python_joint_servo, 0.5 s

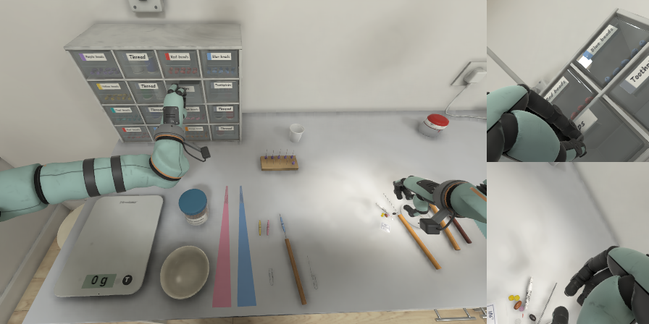R joints -4 101 3 130 -148 59 -140, 459 -395 51, 1 -17 -99, 100 4 0, 7, tips 14 25 91, 15 53 91, 5 37 63. L joints 81 52 -78 100 -15 -89 139, 706 133 192, 96 1 -27, -27 0 -96, 0, tips 13 -34 104, 17 -44 105, 4 -45 105. Torso joints 125. Camera 235 -4 482, 65 -3 -76, -3 -100 1
right.servo_j([-0.065, 1.761, 0.057, 2.261, -2.577, 1.032, -2.448])
right.gripper.move(0.007)
right.move_thumb(0.014, 0.025, 0.091)
right.move_index(0.015, 0.053, 0.091)
right.move_middle(0.005, 0.037, 0.063)
left.servo_j([1.419, 0.909, -1.362, 1.743, -0.266, -1.558, 2.422])
left.gripper.move(0.000)
left.move_thumb(0.013, -0.034, 0.104)
left.move_index(0.017, -0.044, 0.105)
left.move_middle(0.004, -0.045, 0.105)
torso.move(0.125)

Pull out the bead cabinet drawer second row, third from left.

right.servo_j([-0.068, 1.763, 0.061, 2.260, -2.576, 1.031, -2.448])
right.move_index(0.015, 0.054, 0.091)
left.servo_j([1.332, 0.983, -1.345, 2.037, -0.209, -1.776, 2.385])
left.move_thumb(0.017, -0.061, 0.088)
left.move_index(0.016, -0.026, 0.095)
left.move_middle(0.004, -0.033, 0.099)
